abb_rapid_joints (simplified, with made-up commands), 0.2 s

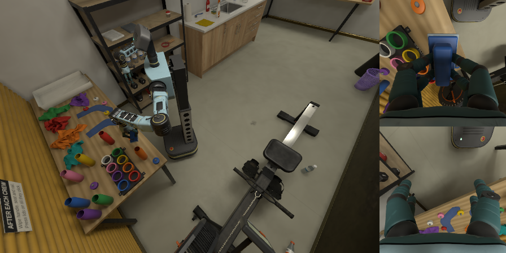R joints 57 94 -55 135 93 -90 -48, 330 -328 1050, 0 0 -100, 0 100 0, 112, tips 19 -66 131, 19 66 131, -19 66 131, -19 -66 131. L joints 18 102 -20 135 97 -82 41, 329 330 1048, -1 0 -100, -100 -1 1, 23, tips 19 19 130, 19 -20 131, -19 -20 131, -19 19 131. Torso joints 771. Base. Camera 20 929 1869, -10 -55 -83, -96 26 -5
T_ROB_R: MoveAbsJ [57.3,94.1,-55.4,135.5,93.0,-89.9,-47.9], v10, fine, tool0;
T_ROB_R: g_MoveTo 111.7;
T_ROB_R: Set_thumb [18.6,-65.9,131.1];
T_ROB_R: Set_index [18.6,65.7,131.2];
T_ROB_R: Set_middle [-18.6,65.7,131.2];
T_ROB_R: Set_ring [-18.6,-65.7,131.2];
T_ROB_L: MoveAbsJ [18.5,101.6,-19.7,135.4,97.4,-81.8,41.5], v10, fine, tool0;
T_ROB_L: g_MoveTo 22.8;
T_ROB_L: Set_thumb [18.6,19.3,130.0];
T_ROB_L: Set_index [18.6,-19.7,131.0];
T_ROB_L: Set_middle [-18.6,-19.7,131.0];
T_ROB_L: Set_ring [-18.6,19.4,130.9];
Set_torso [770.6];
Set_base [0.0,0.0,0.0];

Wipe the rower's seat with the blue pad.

T_ROB_L: MoveAbsJ [18.5,101.6,-19.6,135.3,97.5,-81.9,41.4], v500, fine, tool0;
T_ROB_L: g_MoveTo 8.4;
T_ROB_L: Set_thumb [18.6,-8.5,115.9];
T_ROB_L: Set_index [18.6,21.8,103.3];
T_ROB_L: Set_middle [-18.6,21.7,103.4];
T_ROB_L: Set_ring [-18.6,-22.6,103.4];
Set_base [-47.0,44.1,3.1];
